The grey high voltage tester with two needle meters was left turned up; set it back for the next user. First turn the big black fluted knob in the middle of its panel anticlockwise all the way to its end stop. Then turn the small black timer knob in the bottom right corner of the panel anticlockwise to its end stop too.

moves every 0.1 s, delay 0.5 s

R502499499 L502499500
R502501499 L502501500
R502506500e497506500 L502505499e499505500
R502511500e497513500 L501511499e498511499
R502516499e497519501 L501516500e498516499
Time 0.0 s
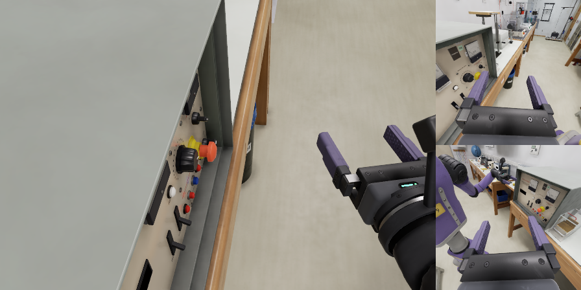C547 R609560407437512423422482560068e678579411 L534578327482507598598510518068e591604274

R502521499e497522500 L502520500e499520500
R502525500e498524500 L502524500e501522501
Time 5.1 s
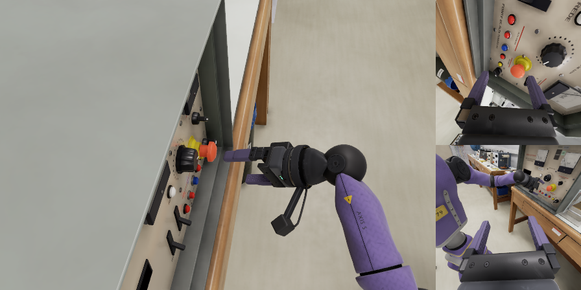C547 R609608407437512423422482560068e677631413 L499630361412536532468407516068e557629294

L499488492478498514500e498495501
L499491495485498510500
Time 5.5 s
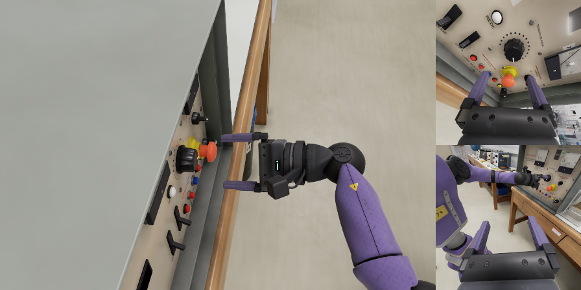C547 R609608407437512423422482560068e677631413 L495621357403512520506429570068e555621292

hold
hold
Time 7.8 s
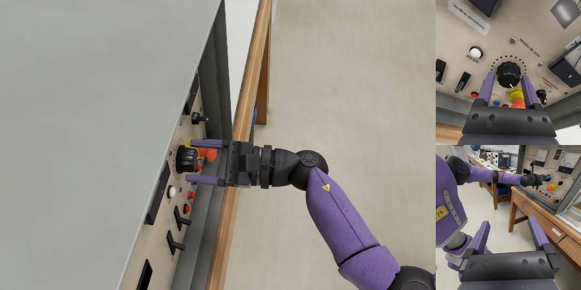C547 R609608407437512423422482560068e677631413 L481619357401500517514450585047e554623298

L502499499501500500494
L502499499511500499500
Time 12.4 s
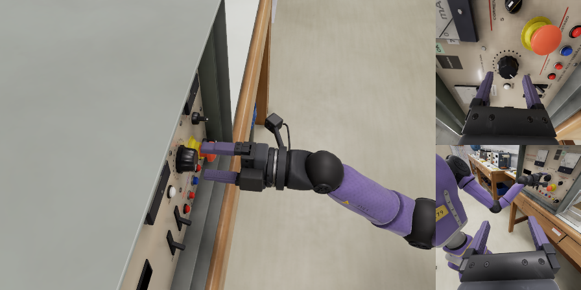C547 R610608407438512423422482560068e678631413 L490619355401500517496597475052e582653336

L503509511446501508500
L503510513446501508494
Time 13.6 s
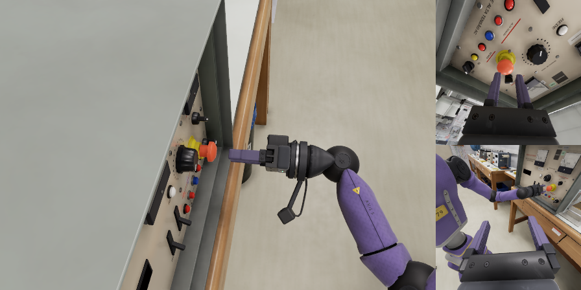C547 R610608407437512423422482560068e678631413 L498632369401500516494407465026e566647312

L502511515446501507500
L502510514446501507500
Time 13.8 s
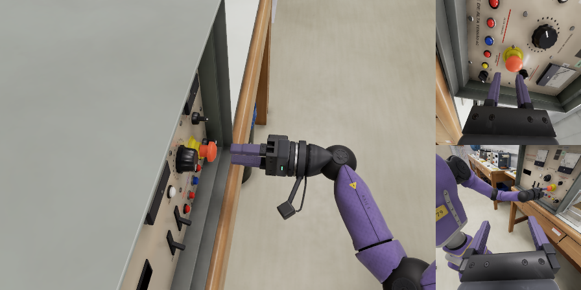C547 R610608407437512423422482560068e678631413 L499635373401500517501400505026e564645314

L502509512447500508500
L501509510447500508500
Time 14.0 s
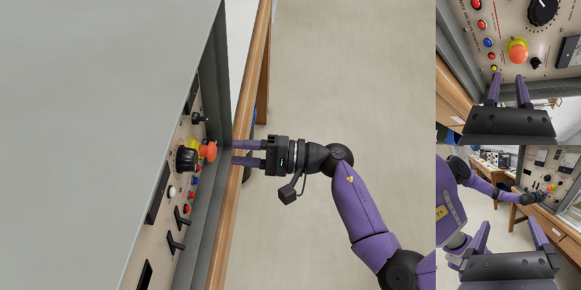C547 R610608407437512423422482560068e678631413 L499638377401500517508411545026e563643316

L501507509446501508500
L501505507447501508500
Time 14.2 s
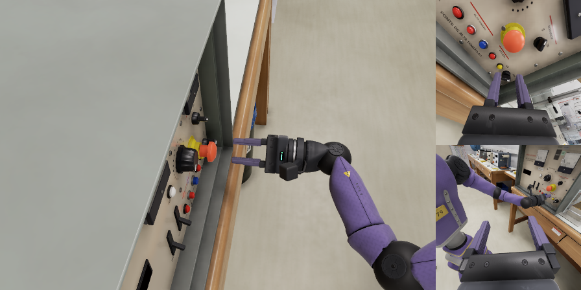C547 R610608407437512423422482560068e678631413 L499641381401500516513438577026e562641319

L501503504456500506500
L502501502468500505500
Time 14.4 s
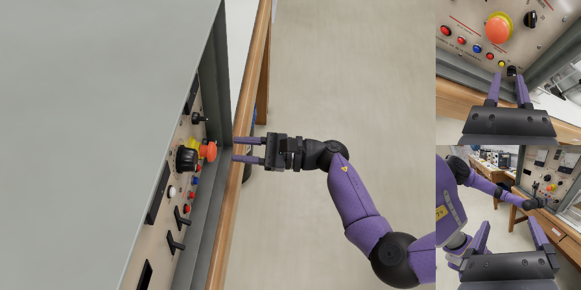C547 R610608407437512423422482560068e678631413 L499644384401500517516475595026e561640322

L502500501482500503500
hold
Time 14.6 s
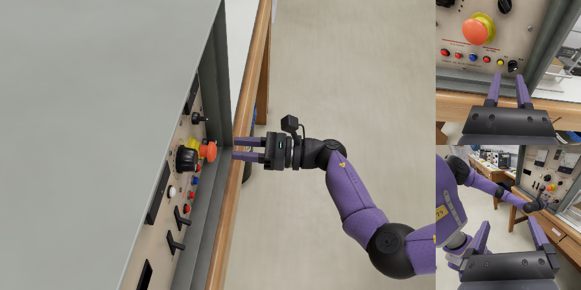C547 R610608407437512423422482560068e678631413 L499646386401500517516516597026e561638324

hold
hold
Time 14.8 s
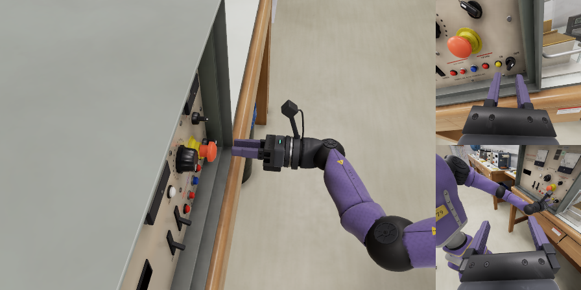C547 R610608407437512423422482560068e678631413 L499647388401500517514553584026e561637326

hold
hold
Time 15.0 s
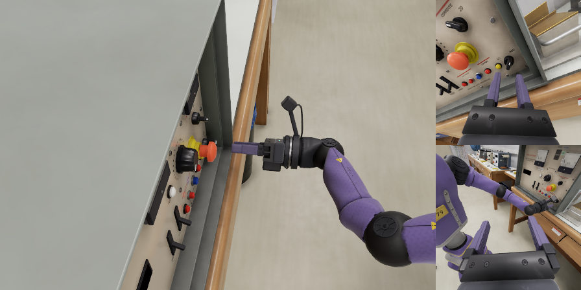C547 R610608407437512423422482560068e678631413 L499647389401499517511570570026e560636327

L501499498
hold
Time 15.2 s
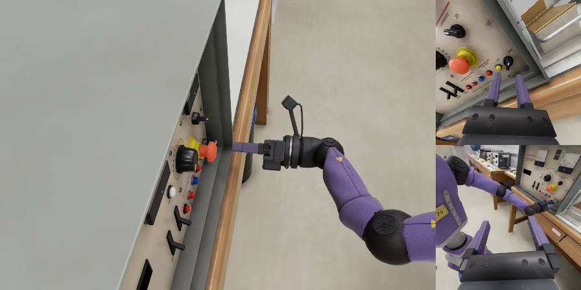C547 R610608407437512423422482560068e678631413 L499647389401500517511571570026e560636327

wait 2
L493498500500500500497
L485498501500500500497
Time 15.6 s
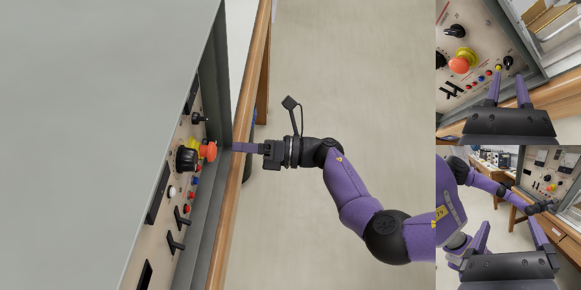C547 R610608407437512423422482560068e678631413 L499647389401500517512571570026e560636327

L481499501
L480499502500501500497
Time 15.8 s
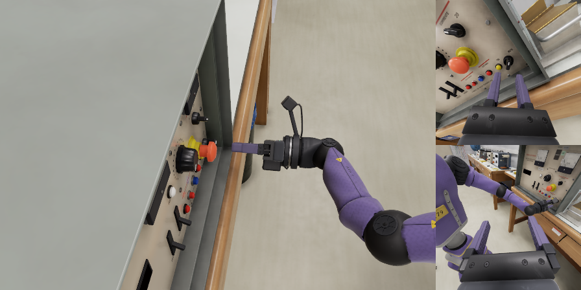C547 R610608407437512423422482560068e678631413 L499647388401500517512571570026e560636327

L483498502
L488498501
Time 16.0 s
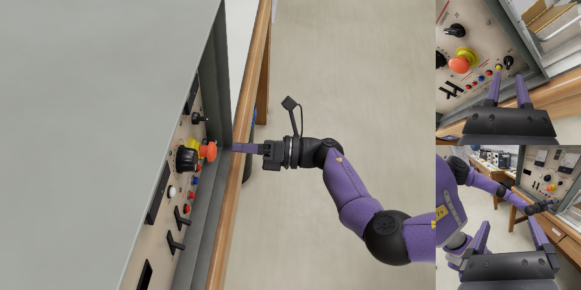C547 R610608407437512423422482560068e678631413 L498647389401500517512571570024e560636327

L493498499
L498498499
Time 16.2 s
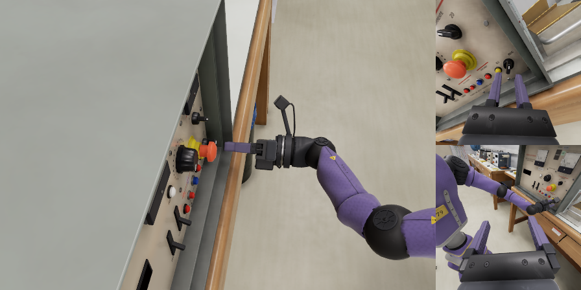C547 R610608407437512423422482560068e678631413 L493647389401500517511571570023e561635330

hold
L501499498
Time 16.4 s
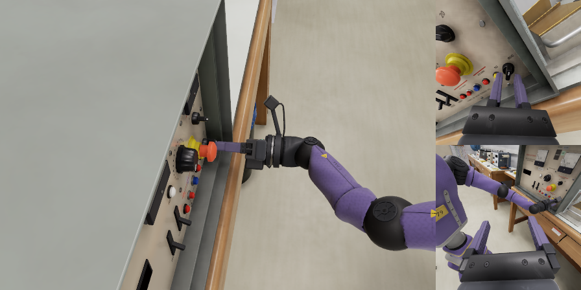C547 R610608407437512423422482560068e678631413 L488647390401500517512571570020e561633333

L501499498
L501499498500500500489
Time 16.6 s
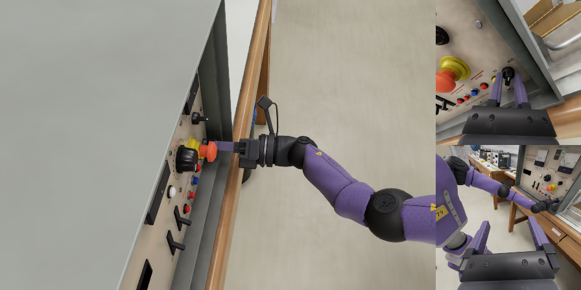C547 R610608407437512423422482560068e678631413 L487647391402500517512571570020e562633335

hold
hold
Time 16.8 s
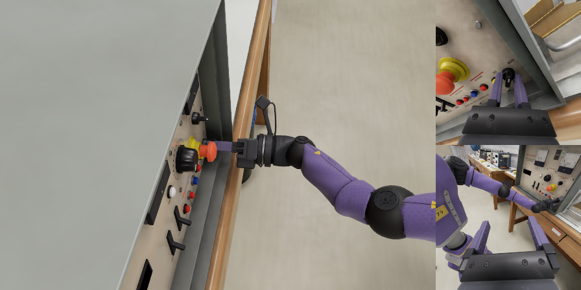C547 R610608407437512423422482560068e678631413 L486647391402500517512571570020e562632336

hold
hold
L501499498500500500497
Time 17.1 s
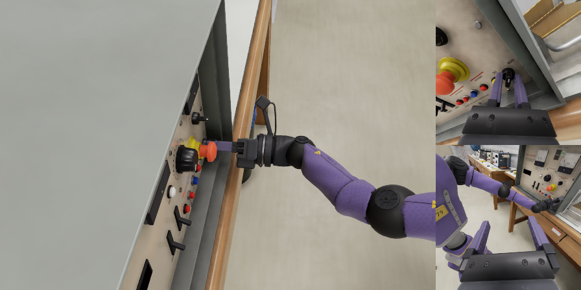C547 R610608407437512423422482560068e678631413 L486647391402500517512571570020e562632336

hold
hold
